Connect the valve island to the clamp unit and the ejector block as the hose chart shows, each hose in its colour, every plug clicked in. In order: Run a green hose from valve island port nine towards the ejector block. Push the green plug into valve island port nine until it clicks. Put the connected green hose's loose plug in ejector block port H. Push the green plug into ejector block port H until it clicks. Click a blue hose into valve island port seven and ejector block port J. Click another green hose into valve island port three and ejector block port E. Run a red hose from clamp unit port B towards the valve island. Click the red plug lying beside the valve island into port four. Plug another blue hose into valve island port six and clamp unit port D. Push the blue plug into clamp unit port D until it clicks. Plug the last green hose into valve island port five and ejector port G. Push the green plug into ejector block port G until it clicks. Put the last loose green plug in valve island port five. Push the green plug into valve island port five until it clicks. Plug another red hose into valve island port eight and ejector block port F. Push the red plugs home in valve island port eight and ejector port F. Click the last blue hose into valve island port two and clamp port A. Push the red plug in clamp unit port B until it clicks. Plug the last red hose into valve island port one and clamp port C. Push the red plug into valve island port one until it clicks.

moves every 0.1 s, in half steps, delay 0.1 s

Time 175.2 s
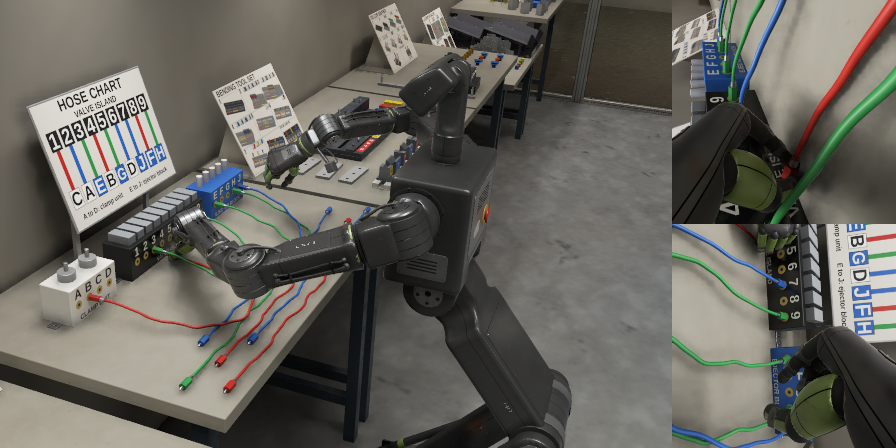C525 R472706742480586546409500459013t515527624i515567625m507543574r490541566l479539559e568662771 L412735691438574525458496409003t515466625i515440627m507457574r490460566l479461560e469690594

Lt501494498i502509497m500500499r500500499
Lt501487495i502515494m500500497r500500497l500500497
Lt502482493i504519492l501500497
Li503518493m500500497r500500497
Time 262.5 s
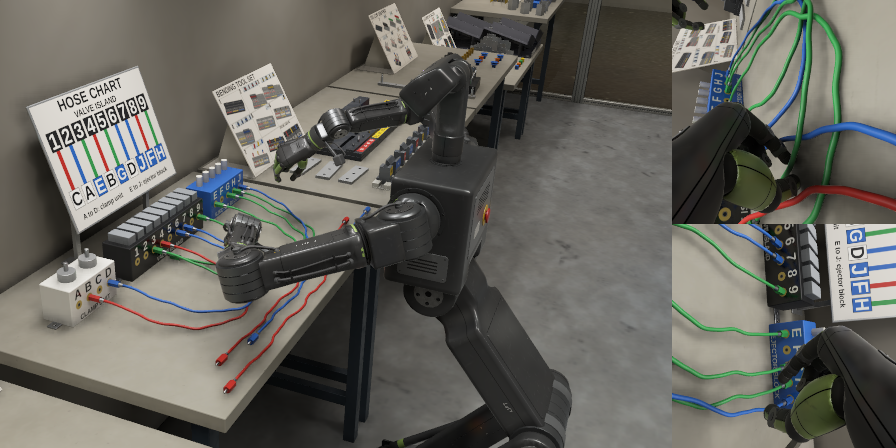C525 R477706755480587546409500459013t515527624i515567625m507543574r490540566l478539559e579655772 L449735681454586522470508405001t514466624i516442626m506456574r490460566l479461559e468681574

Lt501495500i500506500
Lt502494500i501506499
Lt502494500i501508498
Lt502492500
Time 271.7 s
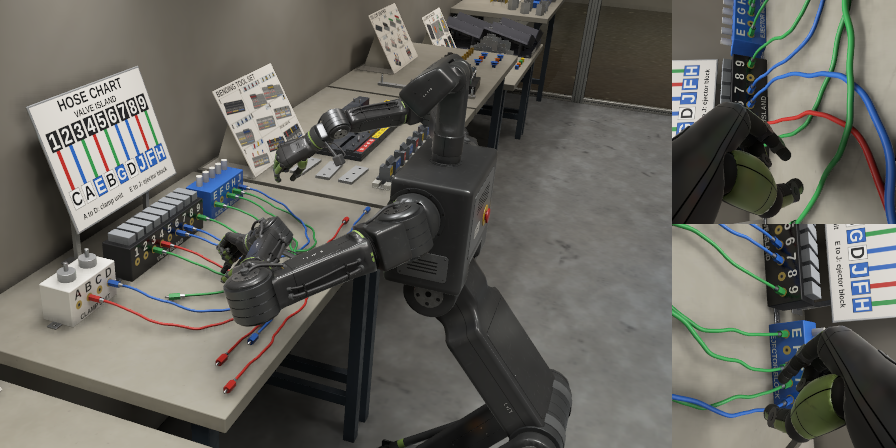C525 R477706755480587546409500459013t515527624i515567625m507543574r490540566l478539559e579655772 L443726654439579498514508401012t515472624i515434626m507456574r490460566l479461560e474680556

L418484488499502509500t500501500
L433486492499502509500i500499500
L452490493
L470492494500500504500
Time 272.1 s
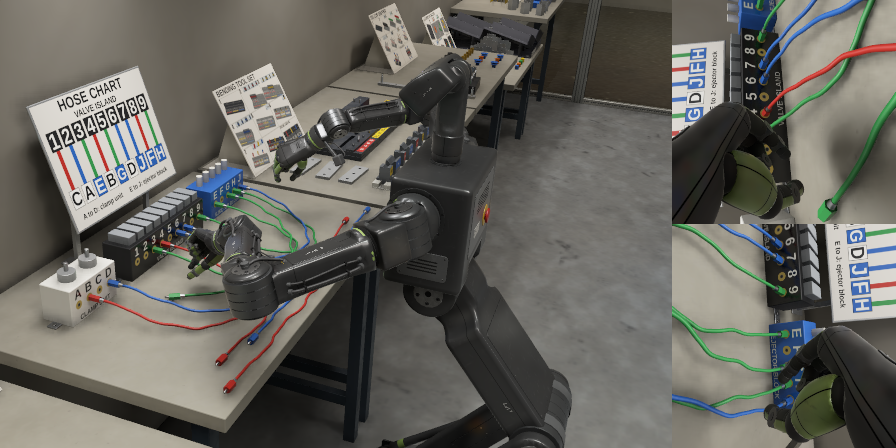C525 R477706755480587546409500459013t515527624i515567625m507543574r490540566l478539559e579655772 L427724652434575498512508401013t515473624i515433626m507456574r490460566l479461560e474678556

L486494497
hold
L501498497
hold
L501500497
L500508489500498500500
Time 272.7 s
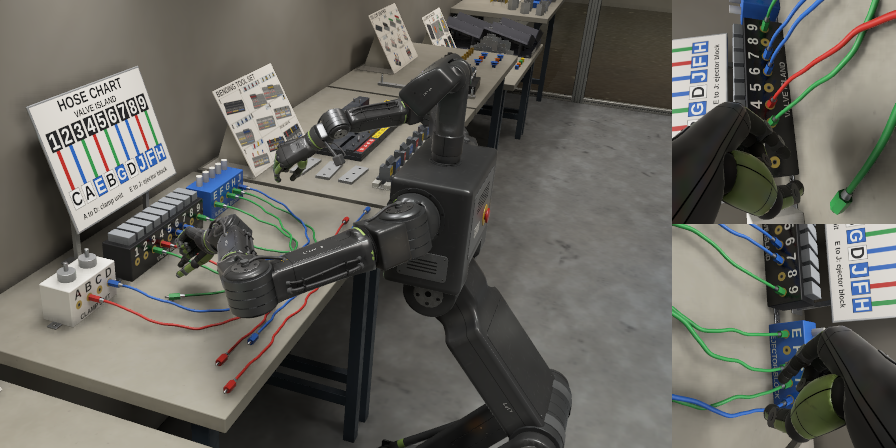C525 R477706755480587546409500459013t515527624i515567625m507543574r490540566l478539559e579655772 L424723652433574498512508401013t515473624i515433626m507456574r490460566l479461560e474677556

L498518479500494500500t501499500i500502499
L497528469500492500500t500499500i499501500
L495536465500490500500
L495540465500490500500t500495499i500505499m500500499r500500499l500500499
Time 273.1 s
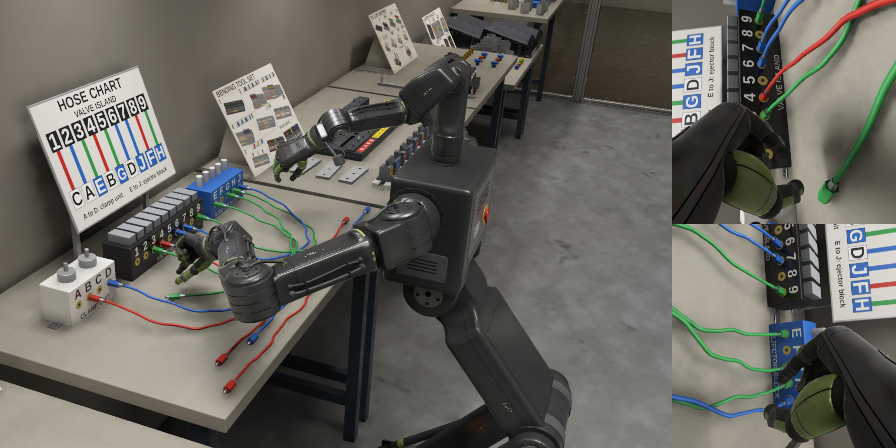C525 R477706755480587546409500459013t515527624i515567625m507543574r490540566l478539559e579655772 L423728647433574495517508402012t515473624i515434625m507456574r490460566l479461560e476681553

L496536472501492502500t500499500i500501500m499500500r500500501
L498528484r500500501
L502520493500498500500t500502501m500500501r500500501
L502510499i500499500l501500501
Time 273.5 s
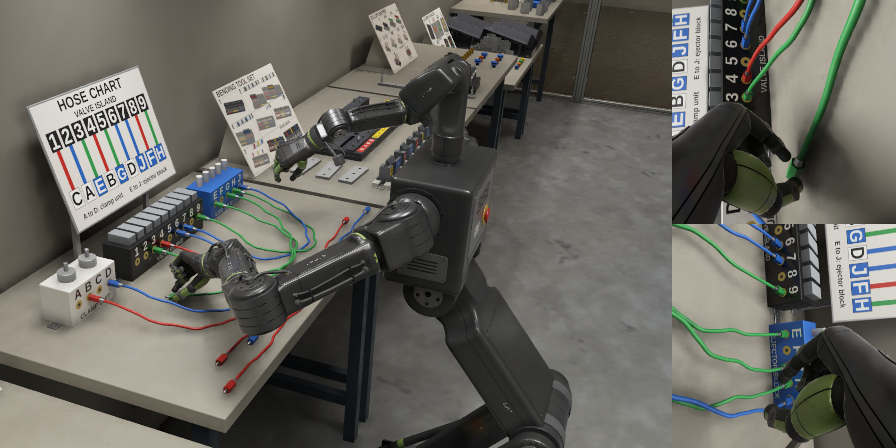C525 R477706755480587546409500459013t515527624i515567625m507543574r490540566l478539559e579655772 L422735642433574492521508403010t515471624i515435625m506456574r490460566l478461559e478684551

L502506499
hold
R499498498 Lt502495500i500505500
hold
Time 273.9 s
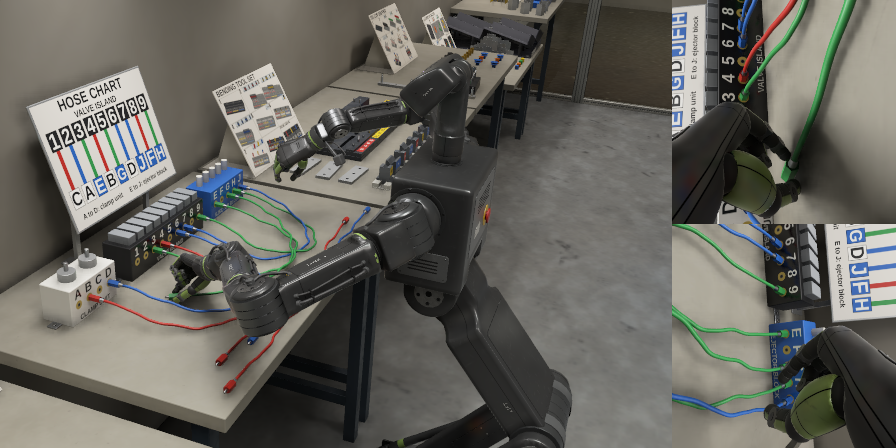C525 R477706755480587546409500459013t515527624i515567625m507543574r490540566l478539559e578655772 L422736643433574491522508403010t512471624i515435625m507456574r490460567l479461560e478684552

Lt503495500
Lt503495500i501505500
Lt503495500i500505500
Lt503495500i500502500
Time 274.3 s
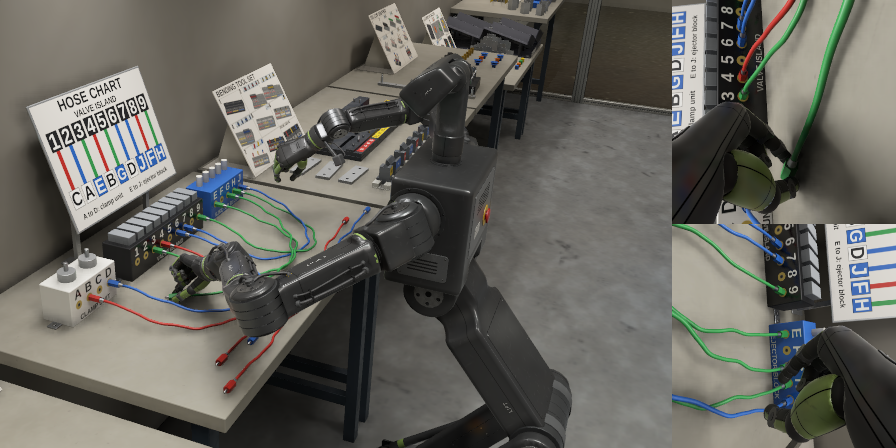C525 R477706755480587546409500459013t515527624i515567625m507543574r490540566l478539559e578655772 L422736642433574491522508403004t512467624i516440626m507456574r490460567l479461560e478684552

Lt504495499i501505498m500500499r500500499l500500499
Lt504489497i502511496m500500497r500500497l500500498
Lt505483494i503517493l500500497
Lt505482493i503517493m500500497r500500497
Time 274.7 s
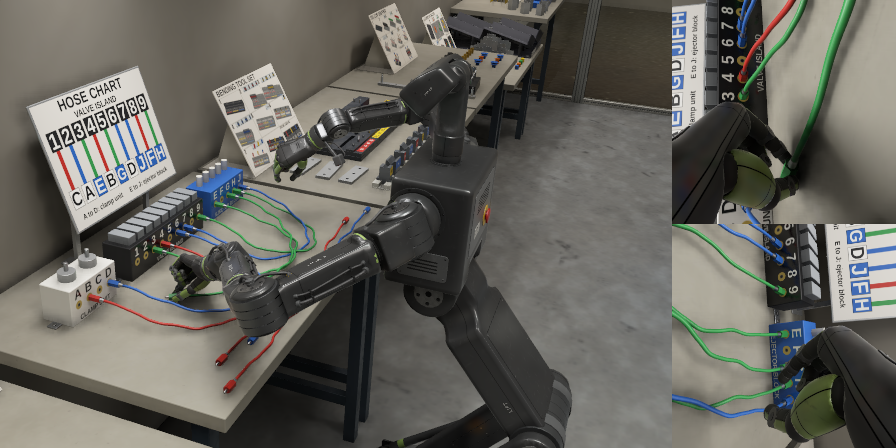C525 R477706755480587546409500459013t515527624i515567625m507543574r490540566l478539559e578655772 L422736643433574491522508403001t512466624i516441625m507456573r490460565l479461559e478684552

Li503518494m500500497r500500497l501500497
Lm500500497r500500497
Lm500500497r500500497l501499498
Lt504482494i503517493m500500497r500500497l500500498
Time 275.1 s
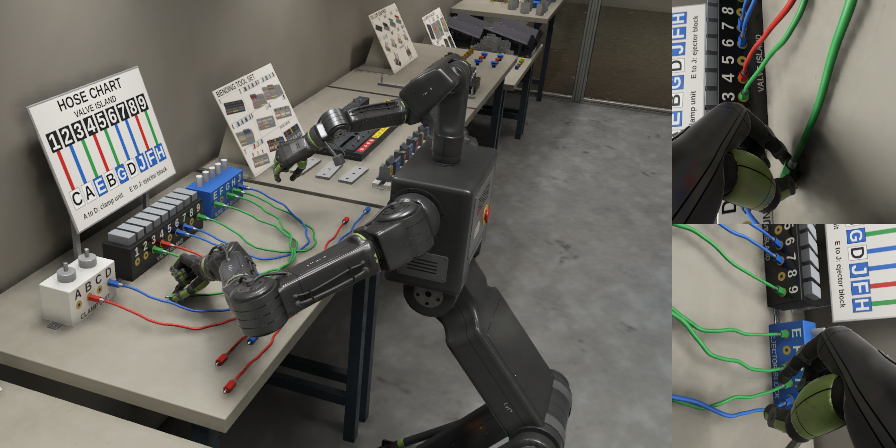C525 R477706755480587546409500459013t515527624i515567625m507543574r490540566l478539559e579655772 L422736643433574491522508403001t512465624i516442626m507456569r490460561l479461555e478684552

hold
L501500497t504480493i503519492m500500497r500499497l500500498
R499498496500498500500 L501488497t505478492i504520491m500500497l500499498
R494498496500494500500 L503470497i504521491
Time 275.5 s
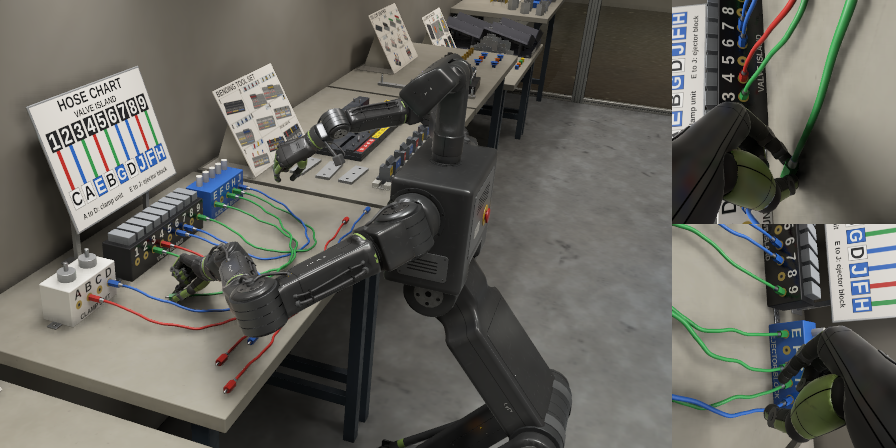C525 R477706755480587546409500459013t515527624i515567625m507543574r490540566l478539559e578655772 L422736643433574491522508403001t512465624i516443625m507456566r490460558l479460553e478684551

R492498495500492500500 L506444500501502502500t504484495i502515494m500499497r499499498l500499499e494468496
R492500495500492500500 L513426501t504491498i498509497l500499499
R488502492500490500500 L529418504500506504500r500499499
R482504492501486502500 L546414508498510507500r500498499l500499499
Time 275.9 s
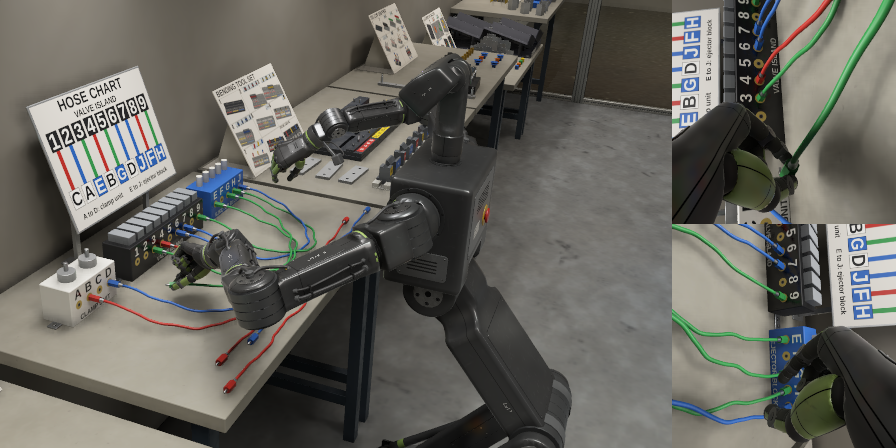C525 R475706754477587544411500454013t515527624i515567625m507543574r490540566l478539559e577655771 L424724643433573492520508402002t512466624i516442626m507455563r490459556l478459551e477677549

R479504491500484500500 L557414510497514510500
R477504491500482500500 L563414512497514510500t504487496i501512495
R475504490500480500500 L565414514498514511500t504485495i502515494
R475504490500480500500 L564416512498514511500t504483494i502516493e497460499
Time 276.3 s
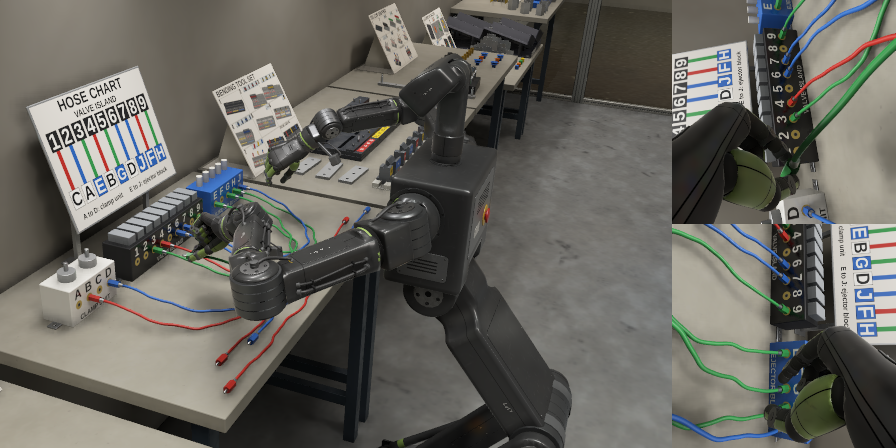C525 R470708752472587541418500443013t515527624i515567625m507543574r490540566l478539559e573655771 L436705646427568498510508401002t513466624i516442626m507455563r490457556l478458551e478671547

R474504488500480500500 L564416512498516511500t504481493i503518493
R474506488501480502500 L564414516497516510500t505479492i503520491
R474506488501480502500 L558418529497518510500t505478492i503521491
R472504489500480500500e467498493 L545434545497522508500t504482494i500519493
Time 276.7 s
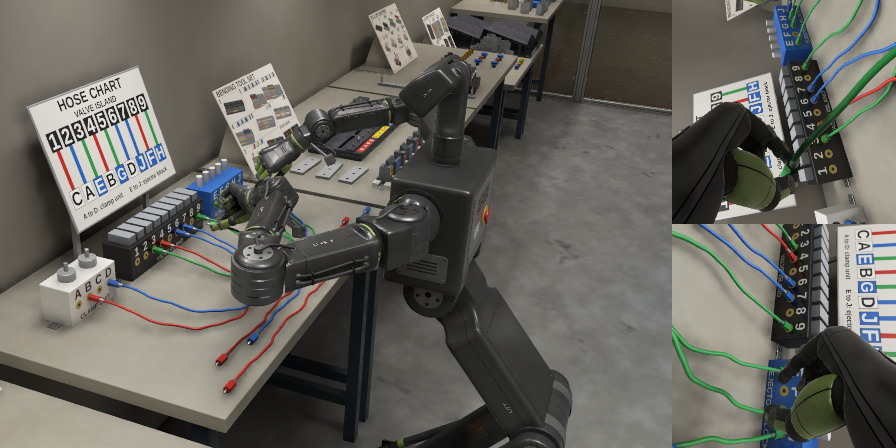C525 R463709750466586537427500432013t515527624i515567625m507543574r490540566l478539559e567655770 L449687649422562506498507400000t513464624i520443626m507455562r490457556l478458551e476662549

R472504489500480500500e472498494 L506476560496522500500t505485495i498516493
R472504489500480500500 L468518572497520493500t505491498i499510497
R475508490500480500500 L445546570498516490500t505489497i502511496
R474504488500480500500 L441554565498514490500t505487496i502513495
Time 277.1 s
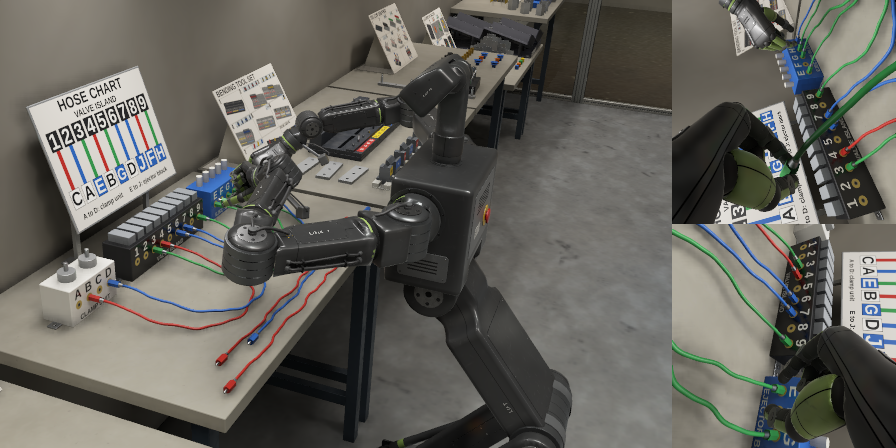C525 R457711748461587531438500422013t515527624i515567625m507543574r490540566l478539559e561656769 L448685664424563516483504402002t513466624i516442626m507455562r490457556l478458551e471662559

R474504488500480500500 L440556561498512490500t504484495i503516494
R474504488500480500500 L440560561498512490500t504482493i503517493
R475504490500482500500 L440560561498512490500t504479492i504519492
R477504491501482502500 L440560561498512488500t504478492i503521491
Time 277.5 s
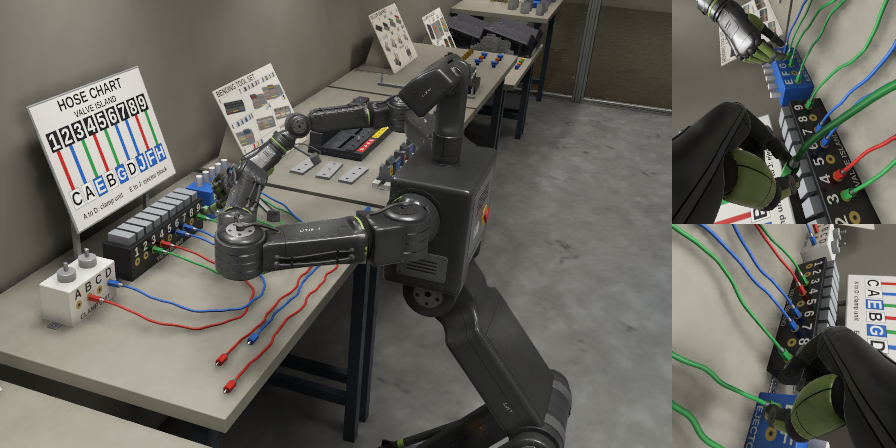C525 R451712746457587525450500413013t515527624i515567625m507543574r490540566l478539559e554660767 L435698678431569521474504404001t513465624i516442625m507455562r490457556l478458551e466666571

R479504491501484502500 L440558561498512490500
R482502492500486500500 L441558559498510490500i497521490
R486500492500490500500 L446558550497508493500t510483493i491518490
R491500493500492500500 L456554536499506496500t509486495i492516493e500526562
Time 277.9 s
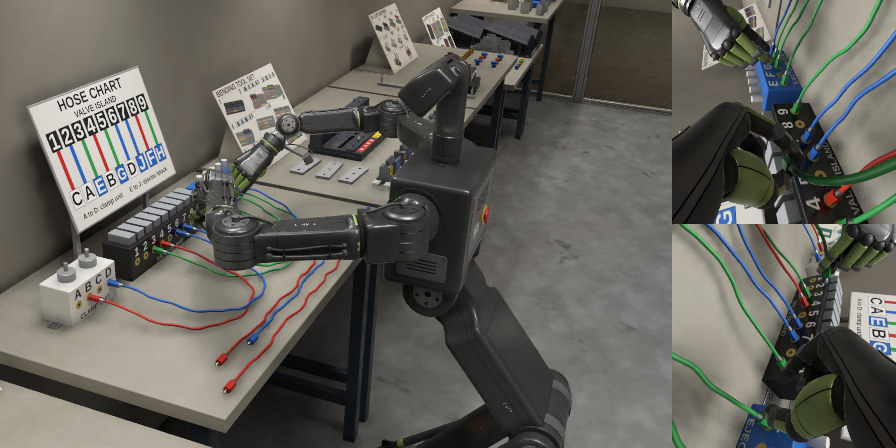C525 R446713744454587520460500408013t515527624i515567625m507543574r490540566l478539559e549663765 L422711691439576525467504406000t505458621i523445625m507455562r490457556l478458551e464670587

R493500494502494499500 L471544520501504497500t513483494i500520491
R493498494500494500500 L481532507
R498498494500496500500 L494516500500500500500t510483495i503517493
L499504496t509490497i501510496
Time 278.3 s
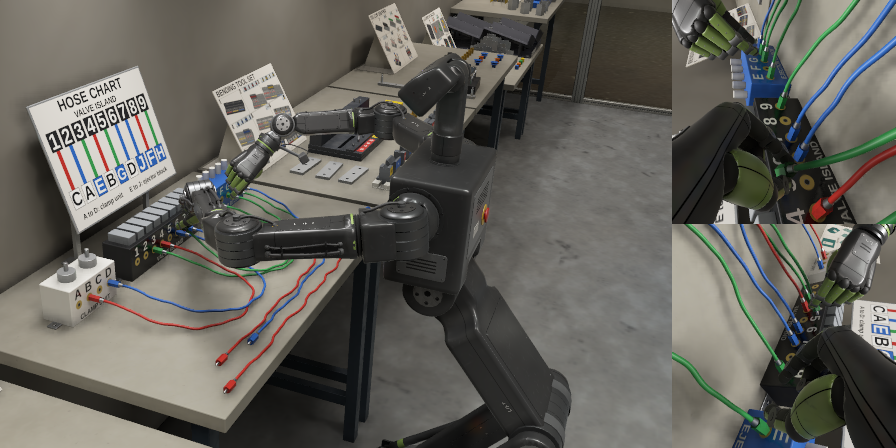C525 R444714743453587517464500407013t515527624i515567625m507543574r490540566l478539559e547663764 L417719696441577526464504407000t506463623i518445625m507455562r490457556l478458551e465674593

Lt507492498i500508497
Lt507490498
Lt505488497
Lt505488497
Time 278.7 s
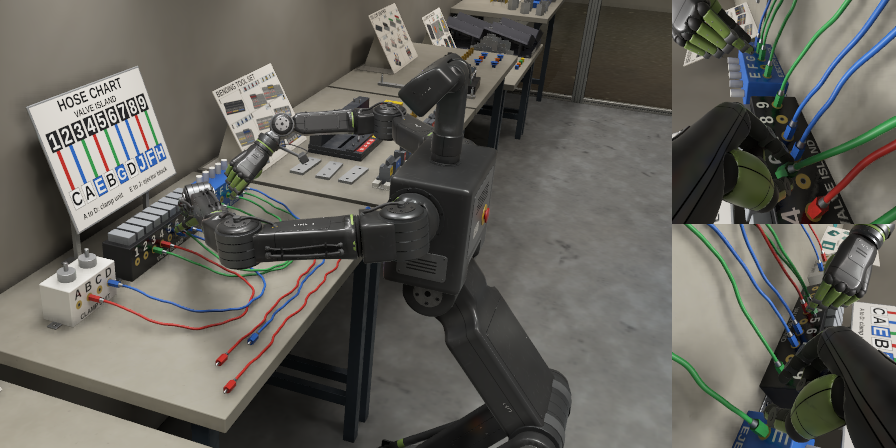C525 R444714743453587518465500406013t515527624i515567625m507543574r490540566l478539559e547663764 L417720696441577526464504407001t507465624i516444625m507455562r490457556l478458551e465674593

hold
hold
hold
L501500497499496498500
L501504497499490496500
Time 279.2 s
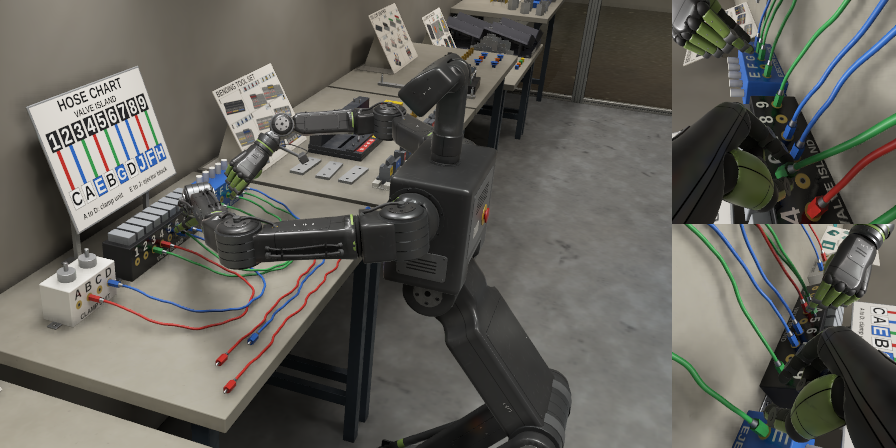C525 R444714743453587518465500407013t515527624i515567625m507543574r490540566l478539559e547663764 L416720696441577526464504407001t506465623i516443625m507455562r490457556l478458551e465674593

L500508500497484493500
L500512500494480490500
L497516499493478488500
L497516497496480489500
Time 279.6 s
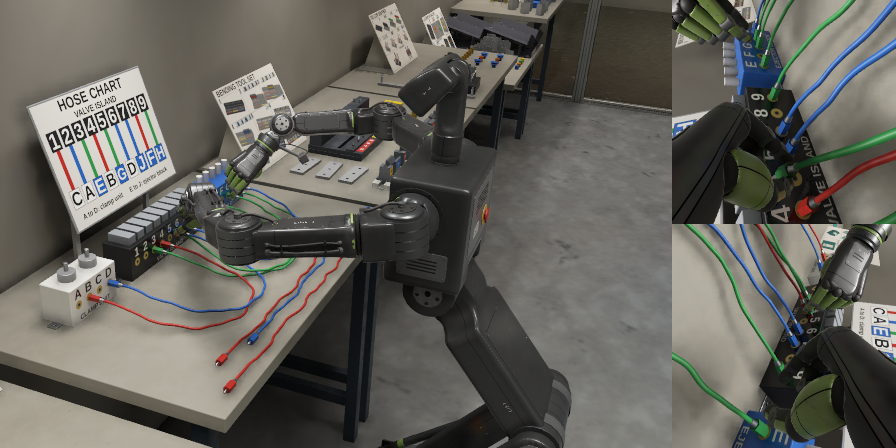C525 R444714743453587518465500407013t515527624i515567625m507543574r490540566l478539559e547663764 L416723695444581515477502403001t506465623i516443625m507455562r490457556l478458551e465672597

L499518498496484491500
L497520499
L496512500499496498500
L492502501
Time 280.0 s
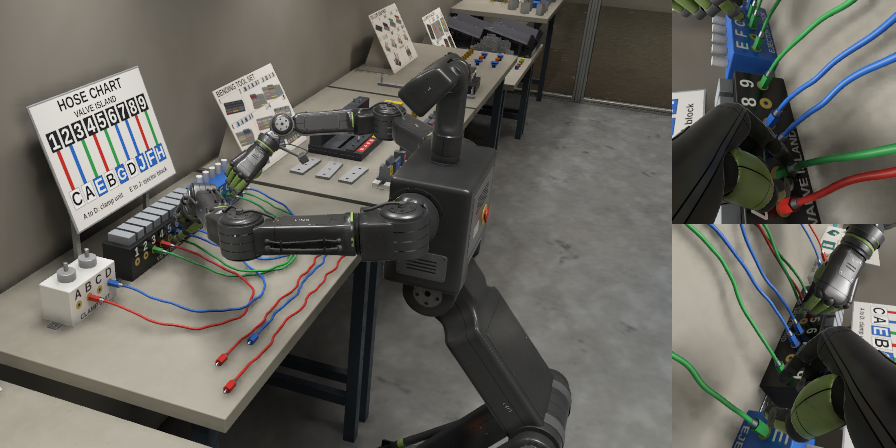C525 R444714743453587518465500407013t515527624i515567625m507543574r490540566l478539559e547663764 L415727695447585508486501401001t506465623i516443625m507455562r490457556l478458551e465674600

L492496501
L492496501
L494496502
L494496502t505487496i502511496
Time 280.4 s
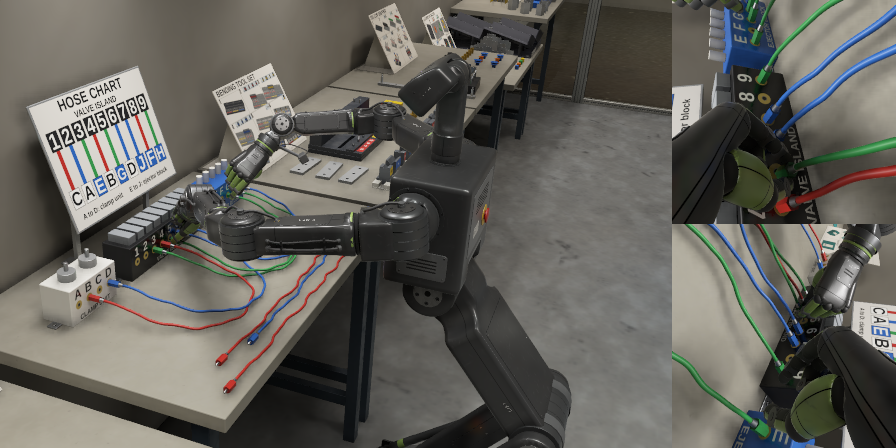C525 R444714743453587518465500407013t515527624i515567625m507543574r490540566l478539559e547663764 L413727696448585508487501401001t507465624i516444625m507455562r490457556l478458551e466674602

R499498498 L494496502t503484495i502513495
L495496504t502482494i502514495
L494496502t501479493i502516494
Lt503478492i503518493
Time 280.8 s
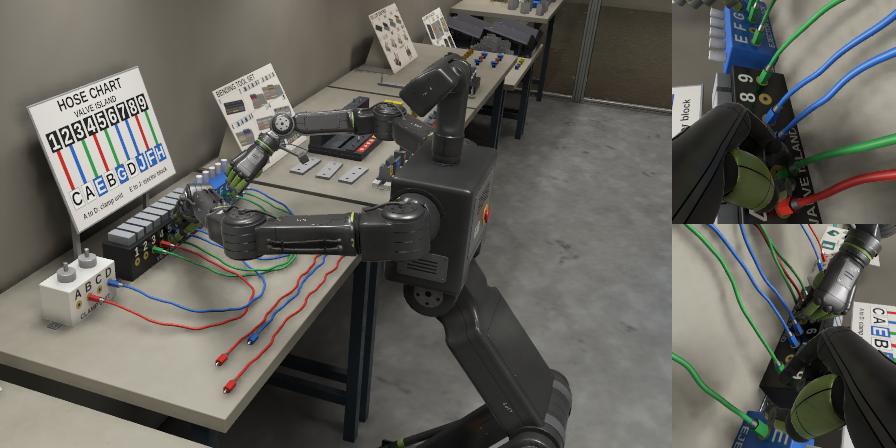C525 R444714743453587518465500406013t515527624i515567625m507543574r490540566l478539559e547663763 L413727697448585508487501401000t506465623i517445625m507455562r490457556l478458551e466674603

Lt504476491i503519492
Li502516492
Lt510480493i499511494
Lt518482495i500513493
